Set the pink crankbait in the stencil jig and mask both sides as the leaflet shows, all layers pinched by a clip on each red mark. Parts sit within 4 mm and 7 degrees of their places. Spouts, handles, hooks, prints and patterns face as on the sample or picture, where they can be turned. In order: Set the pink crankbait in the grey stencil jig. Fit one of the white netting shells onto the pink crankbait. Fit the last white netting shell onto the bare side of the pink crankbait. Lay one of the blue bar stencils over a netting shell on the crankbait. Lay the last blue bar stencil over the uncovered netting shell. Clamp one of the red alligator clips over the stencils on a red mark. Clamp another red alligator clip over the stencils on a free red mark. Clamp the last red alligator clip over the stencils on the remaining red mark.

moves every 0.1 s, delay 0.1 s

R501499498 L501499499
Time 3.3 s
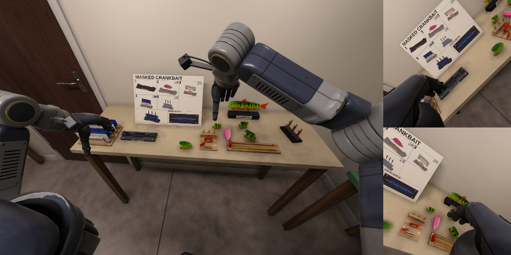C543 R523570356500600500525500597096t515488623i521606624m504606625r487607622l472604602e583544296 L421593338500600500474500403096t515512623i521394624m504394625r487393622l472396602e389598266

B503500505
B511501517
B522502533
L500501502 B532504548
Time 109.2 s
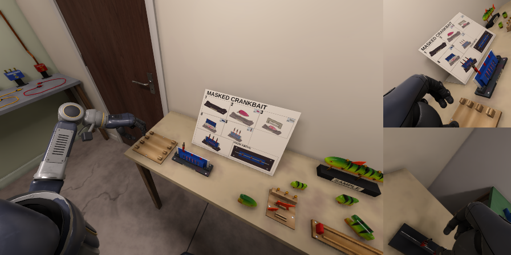C542 R705621265499600500595501470012t515528624i515566625m506544574r490540566l479539559e628570213 L442611362531594515415534460030t515476624i524431625m506430625r490460566l479461560e399607280

hold
R499499499
hold
hold
R498499500
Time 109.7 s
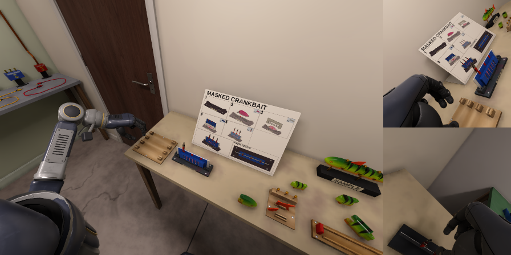C542 R705621265500600500595500470012t515528624i515566625m506544574r490540566l479539559e628570213 L442611362531594515415534460030t515476624i524431625m506430625r490460566l479461560e399607280

hold
hold
hold
R500505502
R501512505
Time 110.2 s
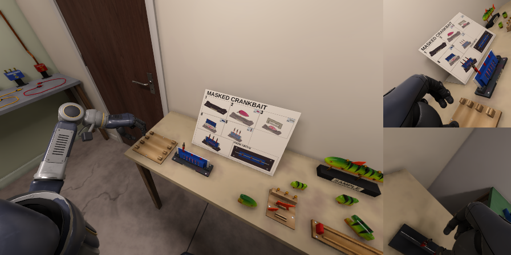C542 R705621265500600500595500470012t515528624i515566625m506544574r490540566l479539559e628570213 L443611362531594515415534460030t515476624i524431625m506430625r490460566l479461560e399607280

R501517506
R500518504
R500516502
R499513499
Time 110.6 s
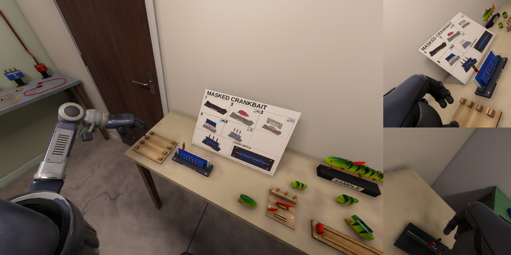C543 R706628268500600500595500470012t515528624i515566625m506544574r490540566l479539559e628573215 L442611362531594515415534460030t515476624i524431625m506430625r490460566l479461560e399607280

R499509499
R499507499
hold
hold
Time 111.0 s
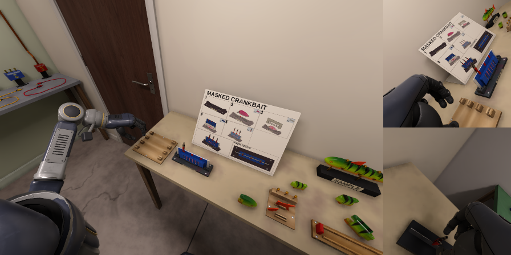C542 R706633268500600500595500470012t515528624i515566625m506544574r490540566l479539559e628576216 L442611362531594515415534460030t515476624i524431625m506430625r490460566l479461560e399607280

Rt500504500i500498500
Rt500505500i500497500
Ri500497500
Rt500504500i500497500
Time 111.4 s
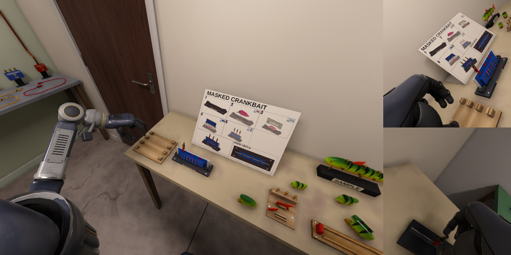C542 R706633268500600500595500470008t515531624i516564625m506543574r490540566l479539559e627576216 L442611362531594515415534460030t515476624i524431625m506430625r490460566l479461560e399607280

Rt500503500i500497500
Rt500503500i500496500
Rt500499500i500496500
Rt500503499i500497499
